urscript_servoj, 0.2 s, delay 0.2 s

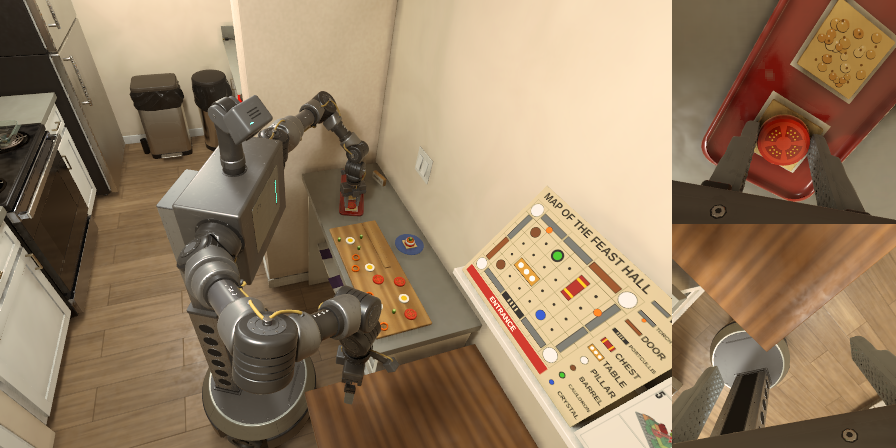R joints -56 134 48 119 -65 12 157, 458 -348 261, 0 0 -100, 0 -100 0, 110. L joints 83 81 -125 99 -48 -7 -136, 318 585 26, 0 0 -100, 88 47 0, 43. Torso joints 926. Base. Camera 461 -805 1217, -11 72 -69, 98 19 4
servoj([-0.9793, 2.3406, 0.8317, 2.0784, -1.1279, 0.2128, 2.7452]) # right
rq_move(0) # right
servoj([1.4465, 1.4135, -2.1886, 1.7311, -0.8392, -0.1291, -2.3788]) # left
rq_move(155) # left
set_torso([0.926])
set_base([0.000, 0.000, 0.0000])

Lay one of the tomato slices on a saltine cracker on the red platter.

servoj([1.4442, 1.4130, -2.1867, 1.7325, -0.8392, -0.1307, -2.3818]) # left
rq_move(130) # left
